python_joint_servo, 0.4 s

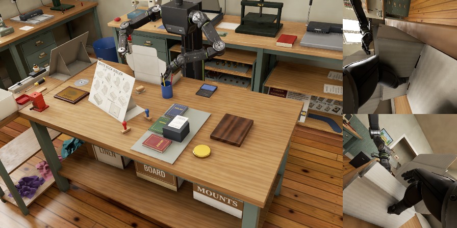R joints 64 43 -88 81 -16 44 73, 525 -60 88, 10 64 -76, 1 77 64, 81, tips 11 -2 104, 18 98 100, 3 99 105, -11 95 101, -26 91 84. L joints 31 56 -59 113 43 -27 -40, 500 150 24, 66 2 -75, -10 99 -6, 0, tips 13 -32 104, 18 -42 105, 4 -42 104, -10 -39 102, -23 -40 91. Torso joints 770. Base. Camera 2039 1519 1155, -62 -53 -58, -61 79 -7
right.servo_j([1.115, 0.758, -1.535, 1.409, -0.282, 0.762, 1.266])
right.gripper.move(0.081)
right.move_thumb(0.011, -0.002, 0.104)
right.move_index(0.018, 0.098, 0.100)
right.move_middle(0.003, 0.099, 0.105)
right.move_ring(-0.011, 0.095, 0.101)
right.move_little(-0.026, 0.091, 0.084)
left.servo_j([0.534, 0.979, -1.022, 1.980, 0.759, -0.480, -0.697])
left.gripper.move(0.000)
left.move_thumb(0.013, -0.032, 0.104)
left.move_index(0.018, -0.042, 0.105)
left.move_middle(0.004, -0.042, 0.104)
left.move_ring(-0.010, -0.039, 0.102)
left.move_little(-0.023, -0.040, 0.091)
torso.move(0.770)
base.move(0.000, 0.000, 0.000)

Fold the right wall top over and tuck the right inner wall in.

right.servo_j([1.112, 0.756, -1.533, 1.406, -0.280, 0.762, 1.264])
right.gripper.move(0.062)
right.move_thumb(0.020, 0.001, 0.104)
right.move_index(0.019, 0.075, 0.108)
right.move_middle(0.002, 0.074, 0.108)
right.move_ring(-0.011, 0.072, 0.105)
right.move_little(-0.025, 0.071, 0.092)
left.servo_j([0.533, 0.976, -1.026, 1.970, 0.761, -0.468, -0.704])
left.move_thumb(0.016, -0.060, 0.090)
left.move_index(0.015, -0.019, 0.092)
left.move_middle(0.004, -0.037, 0.101)
left.move_ring(-0.010, -0.036, 0.100)
left.move_little(-0.023, -0.040, 0.092)
